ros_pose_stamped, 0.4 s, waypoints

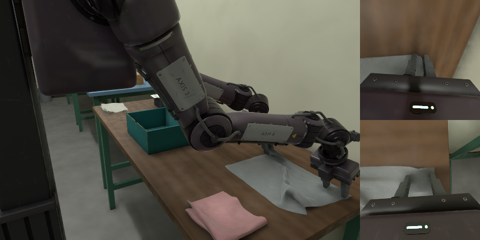R 669 -259 16, 41 0 -91, 0 -100 0, 44. L 690 13 21, 40 0 -92, 92 1 40, 15. Base. Camera -32 -578 446, 46 83 -33, 88 -48 0
right_pose: {position: {x: 0.6690, y: -0.2593, z: 0.0164}, orientation: {x: 0.978, y: -0.002, z: 0.211, w: 0.001}}
right_gripper: {position: 0.0439}
left_pose: {position: {x: 0.6905, y: 0.0130, z: 0.0214}, orientation: {x: 0.689, y: 0.695, z: 0.146, w: 0.144}}
left_gripper: {position: 0.0149}
base: {forward: 0.0000, left: 0.0000, turn_left: 0.000}

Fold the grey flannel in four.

right_pose: {position: {x: 0.6661, y: -0.2610, z: 0.0341}, orientation: {x: 0.978, y: -0.001, z: 0.209, w: 0.001}}
right_gripper: {position: 0.0443}
left_pose: {position: {x: 0.6902, y: 0.0137, z: 0.0415}, orientation: {x: 0.689, y: 0.695, z: 0.146, w: 0.145}}
left_gripper: {position: 0.0208}
base: {forward: 0.0000, left: -0.0002, turn_left: 0.000}
